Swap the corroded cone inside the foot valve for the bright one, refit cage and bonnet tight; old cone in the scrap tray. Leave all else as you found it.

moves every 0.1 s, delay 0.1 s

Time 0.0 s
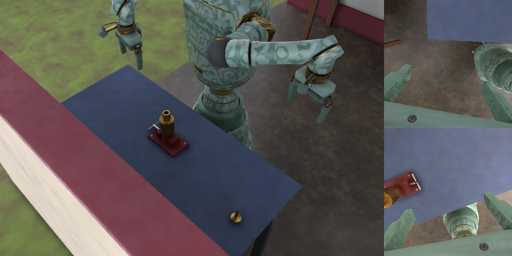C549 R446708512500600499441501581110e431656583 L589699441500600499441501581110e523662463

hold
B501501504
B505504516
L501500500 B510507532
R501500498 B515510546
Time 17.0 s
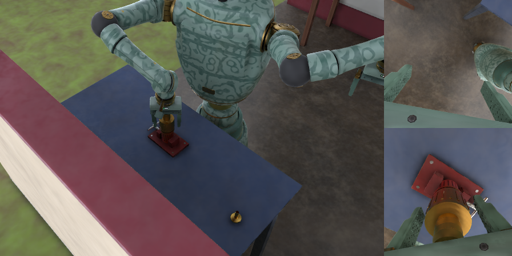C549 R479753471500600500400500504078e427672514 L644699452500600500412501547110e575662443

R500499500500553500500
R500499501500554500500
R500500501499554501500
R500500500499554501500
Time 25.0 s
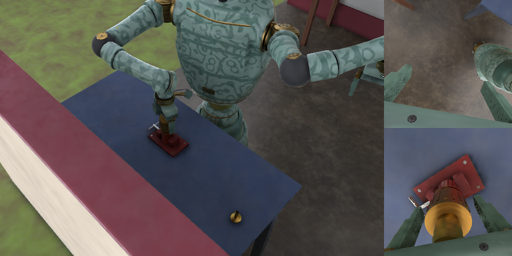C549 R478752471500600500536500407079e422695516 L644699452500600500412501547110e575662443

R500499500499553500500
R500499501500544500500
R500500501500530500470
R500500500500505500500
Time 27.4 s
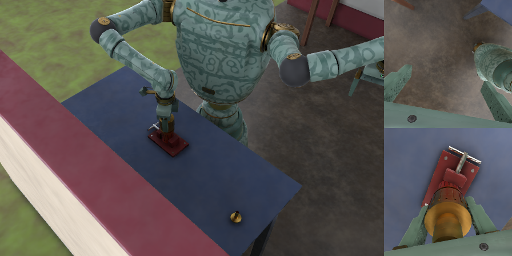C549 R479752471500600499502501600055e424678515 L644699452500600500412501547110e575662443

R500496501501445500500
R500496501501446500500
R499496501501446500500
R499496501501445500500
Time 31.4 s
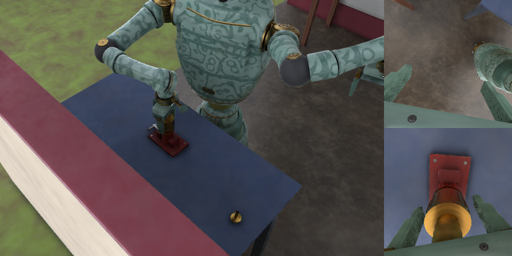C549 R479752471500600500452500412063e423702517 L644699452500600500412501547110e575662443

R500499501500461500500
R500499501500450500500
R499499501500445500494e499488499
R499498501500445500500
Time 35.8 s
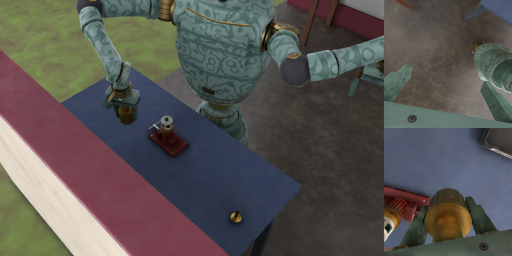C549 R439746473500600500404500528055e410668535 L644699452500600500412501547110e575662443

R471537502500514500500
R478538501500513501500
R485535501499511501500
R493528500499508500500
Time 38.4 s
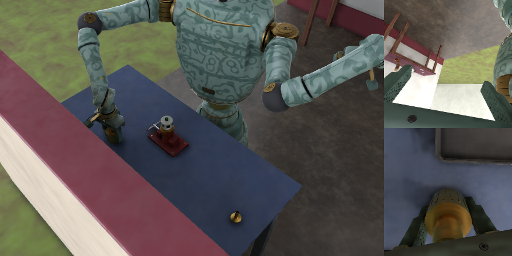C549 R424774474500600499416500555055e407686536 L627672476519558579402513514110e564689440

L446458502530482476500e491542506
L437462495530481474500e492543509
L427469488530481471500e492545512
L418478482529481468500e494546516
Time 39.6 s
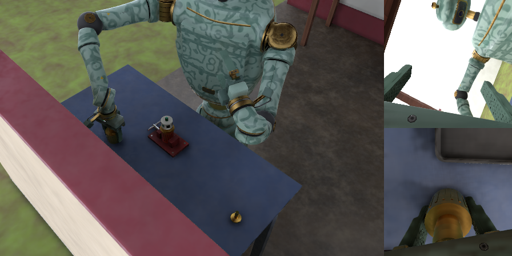C549 R424774474500600499416500555055e407686536 L518667455466475590505596529110e563729453

L434510546468498510500e486469487
L444509554461503518500e483462487
L453515553459507521500e484459489
L460523548460510522500e486460491
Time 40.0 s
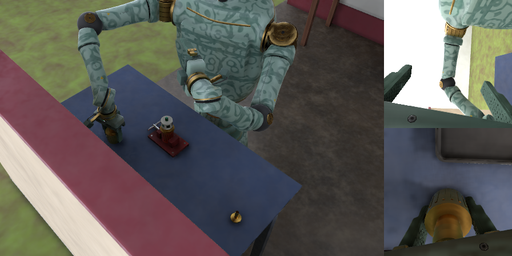C549 R424774474500600499416500555055e407686536 L491673475468514594488598481110e558717448

L467530542461513521500e488461493
L474536533462516519500e489461496
L479540524464518517500e491461498
L484541516466520515500e493463499
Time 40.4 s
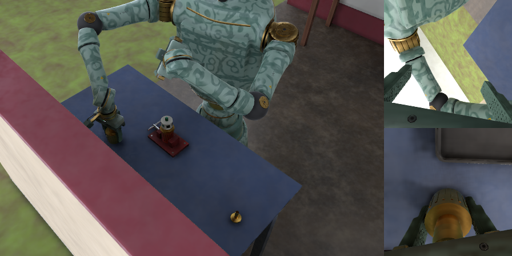C549 R424774474500600499416500555055e407686536 L478688492477556580453565441110e552700446

L489541507467521513500e495464500
L494540498469522511500e495467502
L498538491472522508500e496470503
L500535486475521506500e499471503
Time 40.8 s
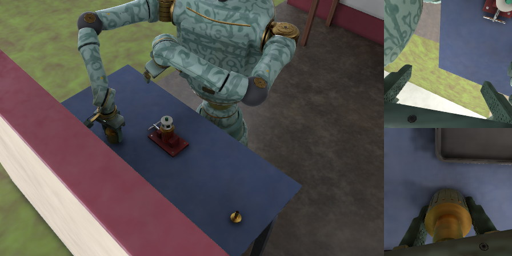C549 R424774474500600499416501555055e407685536 L473707493485584552423524440110e549685446

L502531482477520504500e498474504
L504527478479519502500e498475505
L506523477482518500500e498479505
L507518477484516499500e500479505
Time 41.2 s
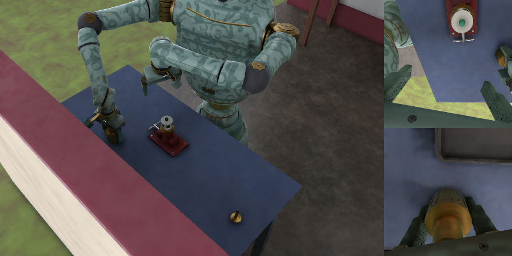C549 R424774474500600499416501555055e407686536 L475721485493596525407503463110e548674448

L507515478486514499500e499482505
L506511480488512499500e499487504
L506509483490510498500e499489503
L505506486493508498500e500491503
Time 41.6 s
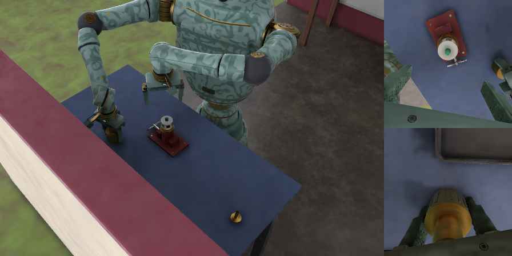C549 R424774474500600499416501555055e407685536 L477727475498600507401499483110e548666450

L504504490495506499500e501493502
L503502494497503499500e499495502
L501501497498501499500
hold
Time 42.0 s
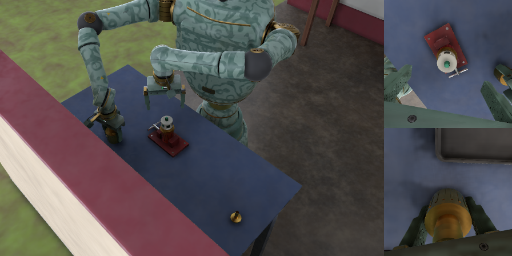C549 R424774474500600499416500555055e407685536 L479729471500600500400500490110e548663451

hold
L501501500
L501508501
L501517502
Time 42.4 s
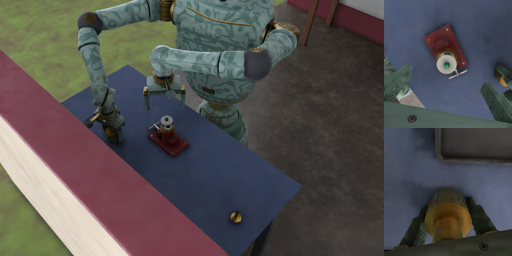C549 R424774474500600499416500555055e407685536 L479729471500600500400500490110e548663451

L501529503
L501538503501500500473
L501538502
L501534501500500501477
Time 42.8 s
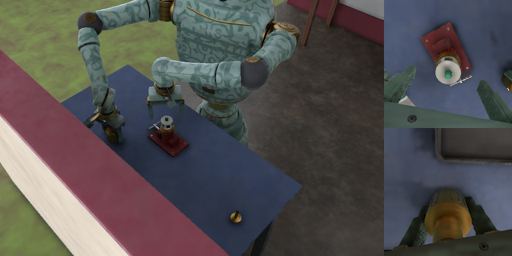C549 R424774474500600499416500555055e407685536 L479743472500600501400500491084e547670449

L500525501
L500515501
L500507500
hold
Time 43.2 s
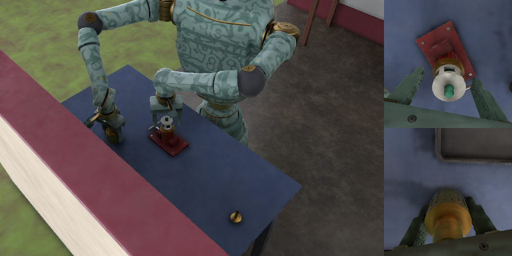C549 R424774474500600499416501555055e407685536 L479753472500600501400500490075e546677449

hold
L500499501500500500467
hold
hold
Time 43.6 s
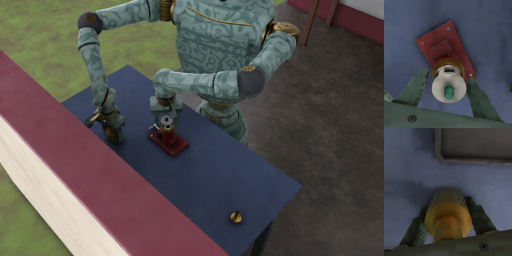C549 R424774474500600499416501555055e407685536 L479753472500600501400500490046e546677448

hold
hold
hold
R500499500500500500500
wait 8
R500499500500500500522 L501492500
R500498501 L501483500
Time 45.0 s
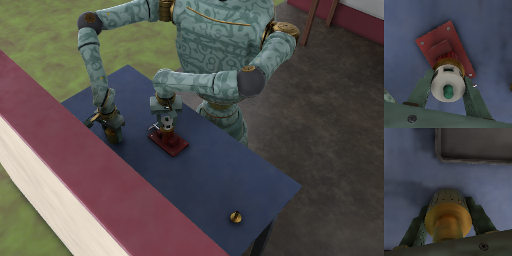C549 R424774474500600499416501555055e407685536 L479753472500600501400500490044e546677449

R501493501501500500500 L500473500
R501486501 L502466499
R500475501 L509465490
R500466501 L517470479
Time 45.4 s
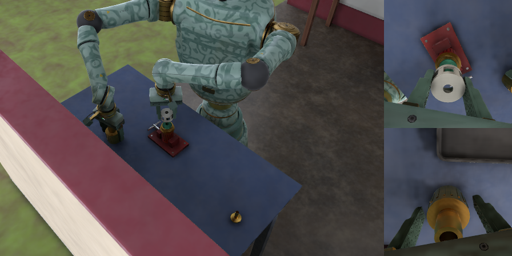C549 R424768474500600500416500555077e407682537 L481738470500600500400500490044e549668448

R501463500 L524484469
R503462500500500500494 L529498462
R513462500 L531508459
R524463499501500500490 L530514460
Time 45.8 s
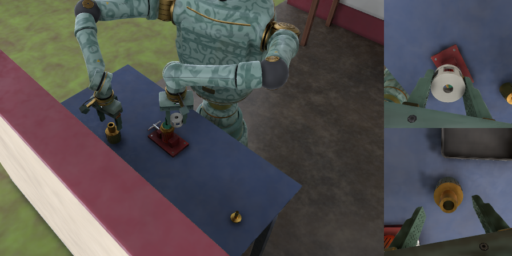C549 R425753474500600499416501555071e406675539 L491735456500600501400500490044e560666445

R536467499 L529521462499500500500
R543473499500500500495 L528526464
R546478498 L526530467
R547481498500500500494 L523534470
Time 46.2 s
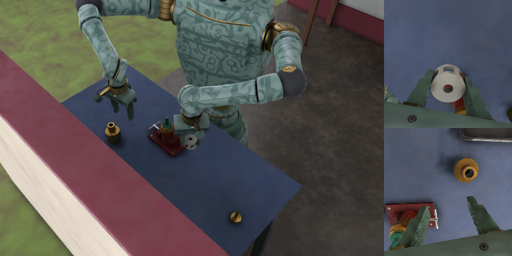C549 R441740473500600500416500555059e410667537 L503745440499600501400499491044e573671441

R549484499 L519539474
R550487499500500500495 L516543479
R549492498 L512542485
R546497498500500499497 L507539491
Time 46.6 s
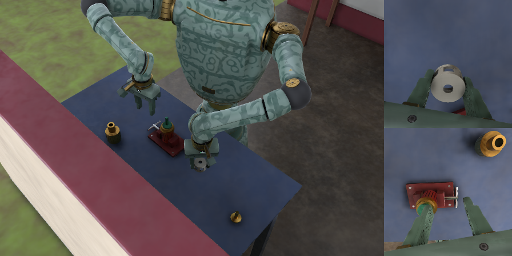C549 R463733472499600500416500555048e417662528 L511763429500600501400500491044e578681439

R538504499 L503532496
R528509500 L501524499
R516511500 L500515500
R506511501500500500500 L500509501
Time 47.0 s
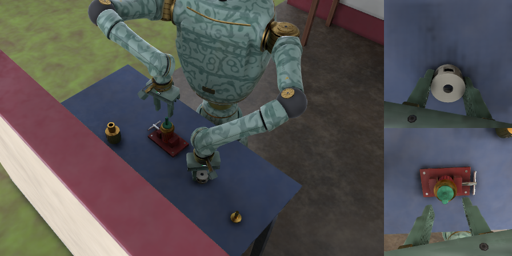C549 R478736471500600500416500555045e425663518 L512776427500600501400500491044e577689439

R501507501 L500504501
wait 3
L500500500
hold
hold
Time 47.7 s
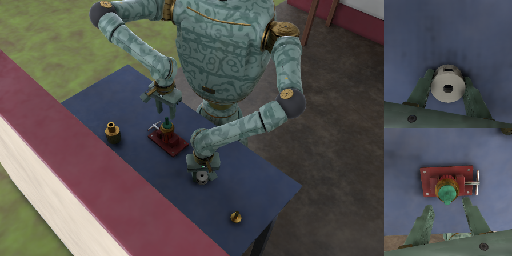C549 R479738471500600500416500555045e426665517 L512777427500600501400500491044e577690439

hold
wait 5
R500507500 L500500500500500500522
R500514499 L500499500
R501521499 L500494501
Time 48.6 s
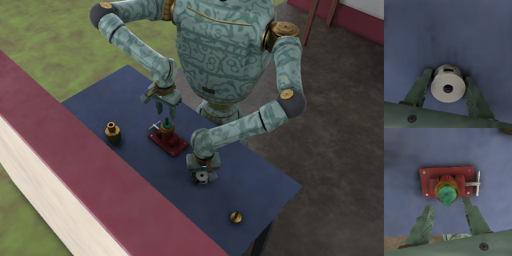C549 R478741471500600500416500555045e426666516 L512777427500600501400500491066e577690439

R501524500 L501486501
R500519501 L503475498500499500500
R500512501500500500462 L506467493
R500506501 L514468481500498500500
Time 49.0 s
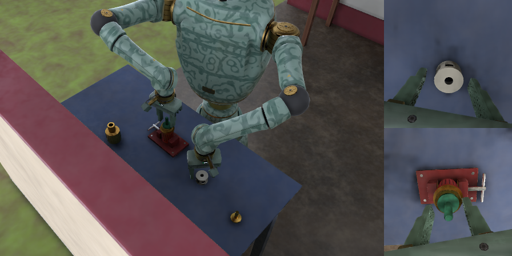C549 R479749471500600500416500555043e426671515 L513769426499600500401500490066e578687438

L522473470500497500497
L527479464500497500500
L529483461500497499500
L529487460500497499500
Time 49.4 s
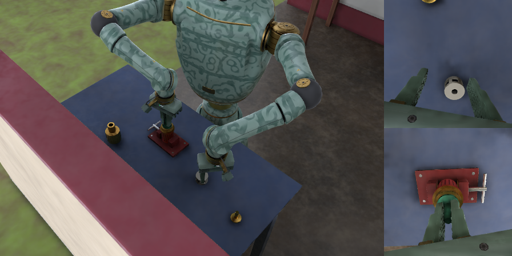C549 R479750471500600500416500555011e426672514 L522758412499600501401499486063e586680439

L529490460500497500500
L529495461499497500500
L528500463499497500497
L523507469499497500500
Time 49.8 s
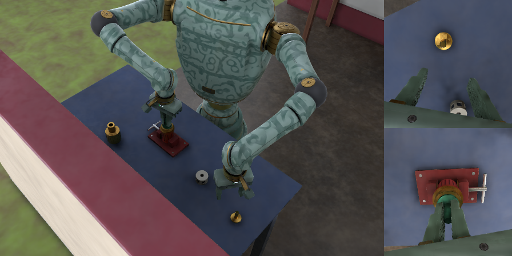C549 R479750471500600500416500555011e426672514 L534755395499600501402499481063e589680439

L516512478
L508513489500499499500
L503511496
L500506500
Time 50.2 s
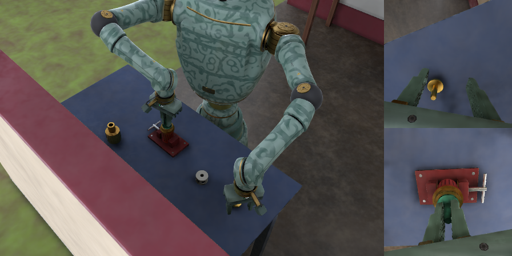C549 R479750471500600500416500555011e426672514 L540760386500600501402500479060e587684438

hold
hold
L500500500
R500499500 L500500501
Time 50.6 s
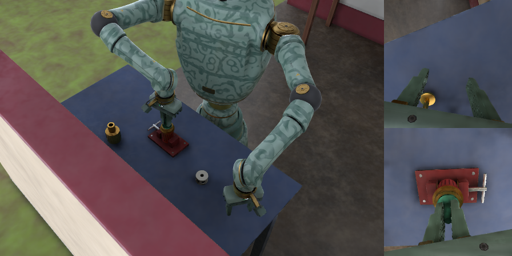C549 R479750471500600500416500555011e426672514 L540761386500600501402500479060e587685438

R500492500 L501499507
R498483500 L501497513
R489473500499503500500 L502496522
R477467500499507500500 L502496530
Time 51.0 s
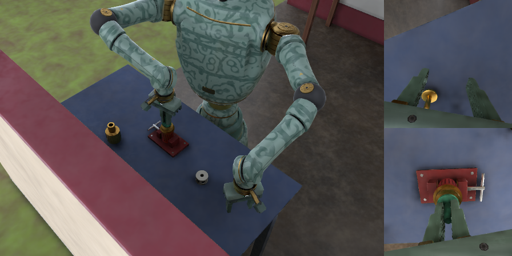C549 R478746470500600501417500555011e426670515 L541760390500600500402500479060e589684439

R464476500500508500500 L502496530
R453488499501509500500 L502497525
R448495498500510500500 L501501515
R449498499500509501500 L500504507
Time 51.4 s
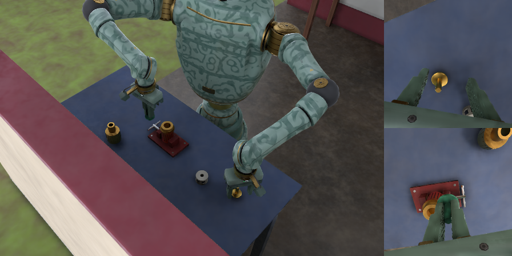C549 R460737470501600500425501566011e419665525 L542759402500600500402500479060e599681440

R448501499500509501500 L500504503
R449503499500509501500
R449505499500509500500
R449507499500509500500
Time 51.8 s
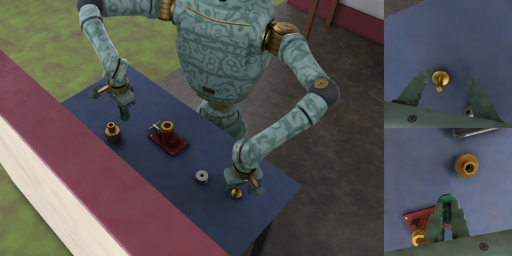C549 R438738470500600500434500575011e411666534 L542760402500600501402500479060e599681440

R450509499500509501500
R450511499500509501500
R451513499500509501500
R451515499500509501500
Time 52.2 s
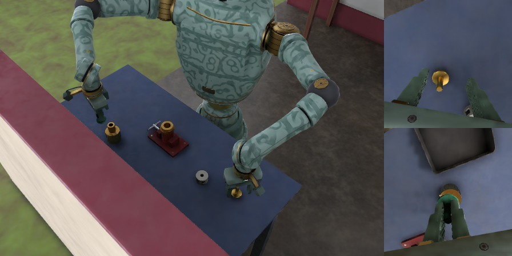C549 R415743469501600500445500584011e408670539 L542760402500600501402500479060e599681440

R452518499500509501500
R454521498499509501500
R460525498499509501500
R469529499500508500500
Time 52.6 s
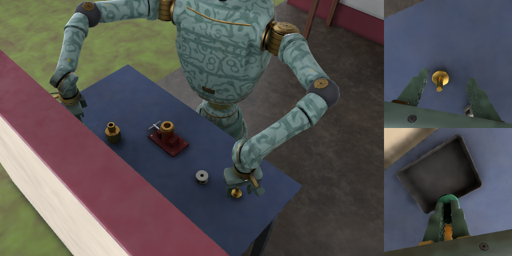C549 R394751469500600500458500591011e407677538 L542760402500600501402500479060e599681440

R482531499500505500500
R494530499499503501500
R500525499
R502520500 L501499501
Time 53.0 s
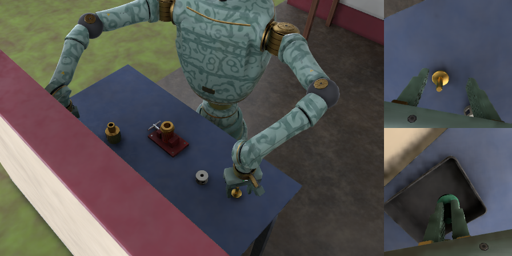C549 R387765469500600500465500594011e408686535 L542760402500600501402500479060e599681440

R502514500
R501509500
R500504500
hold
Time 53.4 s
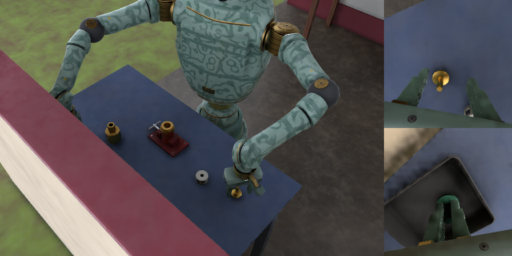C549 R387770469500600500465500594011e408690534 L542760403500600501402500479060e599681440

hold
hold
R500500500
hold
hold
hold
R500499500
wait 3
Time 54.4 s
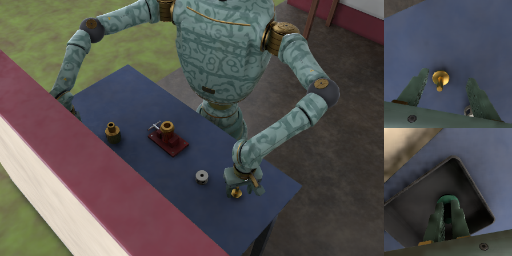C549 R387770469500600500465500593011e409690533 L542760403500600501402500479060e599681440

R500500501500500500522 L500502506
R500498501 L501505512500500500497
R501493501 L501510518
R501485501500500500503 L500514521500500500490
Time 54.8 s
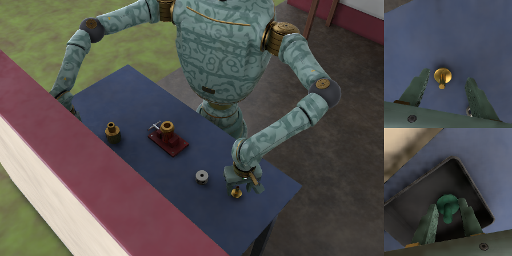C549 R387770469500600500464500593033e409690533 L542762406500600500402500479057e600682440

R501475501500498500500 L501518514
R504468501500495500515 L501520505
R514467502500490500500 L500517501
R524470504501486500514 L500511501500500500461
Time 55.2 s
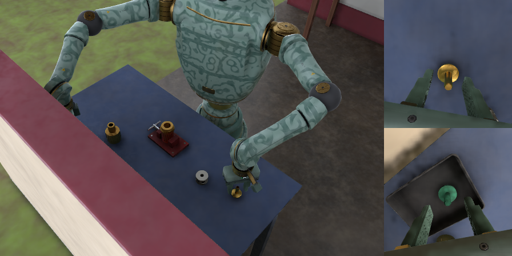C549 R389758469500600499459500591051e407684536 L542770411500600501402500479047e602685441

R532475505501483500500
R537480506500483499514
R538485506500483499500 L500500500
R540489506501483499514
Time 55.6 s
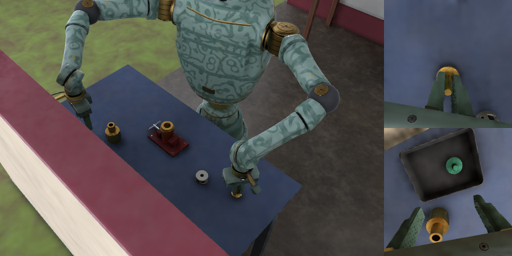C549 R403748471500600499438500578079e406675541 L542772411500600501402500479011e601686440

R540494506501483500500
R538500506500484500509
R531507505500486499500
R521512503500489499500
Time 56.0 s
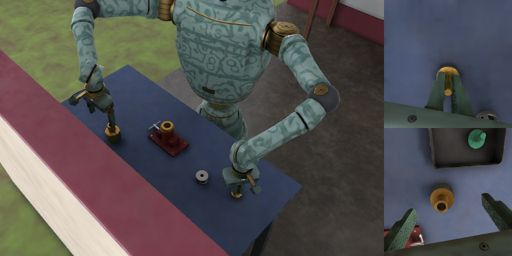C549 R420747473499600500420500560102e406672542 L542772411500600501402500479011e601686440

R511513502500493499500
R504511501
R501506501500499500500
hold
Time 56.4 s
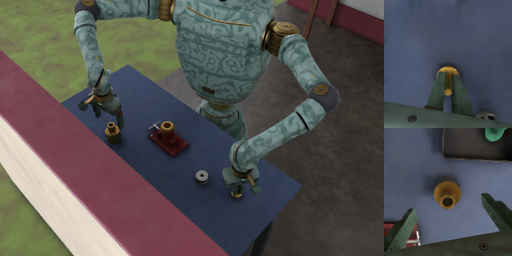C549 R424752474500600500415500553102e406674540 L542772411500600501402501479011e601686440

R500500500
hold
R500501500 L500499500
R500507500 L500492501
R500515500 L498484502
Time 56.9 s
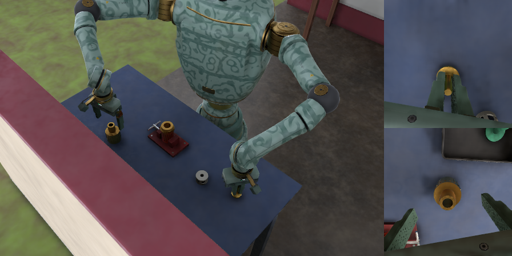C549 R424753474500600500415500553102e406675540 L542772411500600501402500479011e601686440

R500526501 L490476510
R500534501500500500488 L481471518
R500534501 L473471525
R500529500 L469474530
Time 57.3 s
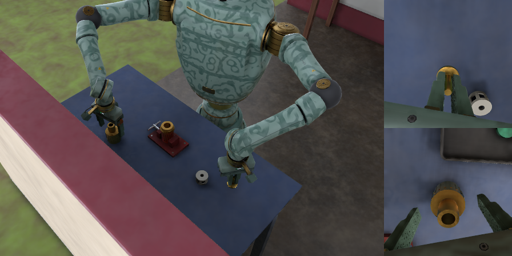C549 R424765474500600500415500553090e406680538 L536761416500600500402500479011e601682440

R501521500 L467477533
R501514501500500500460 L466479533
R500506501500500500460 L465482533
R500501500499500500489 L464483534
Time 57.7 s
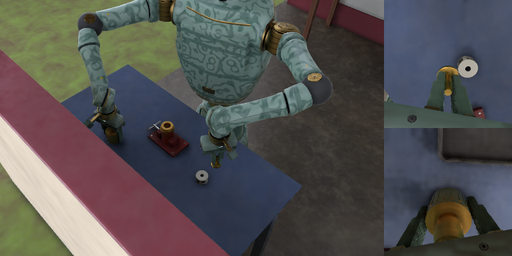C549 R424774474500600501415500553054e407686536 L522752430500600500402500479011e592676440

L464484535501500501500
L464485534
L464487534
L464488534
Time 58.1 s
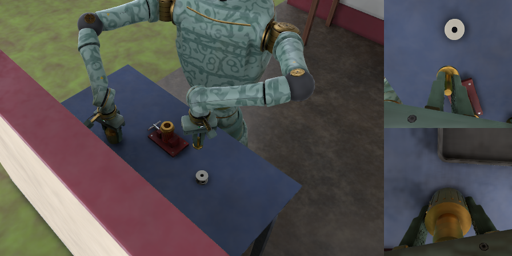C549 R424774474500600500415500553055e407686536 L506745445500600500402500479011e579673440

L464489535
L464490535
L465493534
L466497532
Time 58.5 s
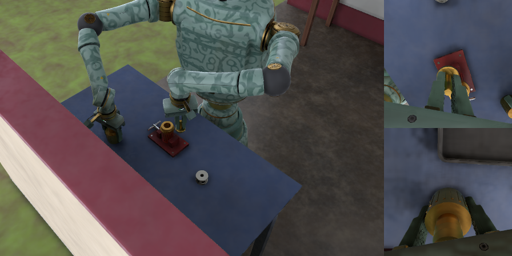C549 R424774474500600500415500553055e407686536 L490741461500600500402500479011e562671443

L472503527
L479508520
L489511510
L497510503
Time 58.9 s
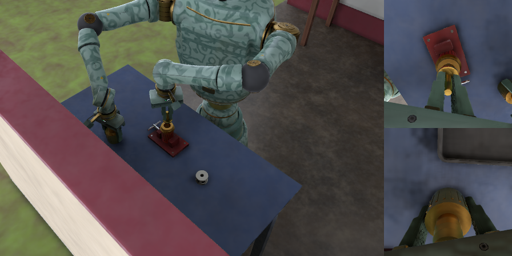C549 R424774474500600500415500553055e407686536 L479743471500600500402500479011e548672448

L500505501
hold
L501500500
hold
hold
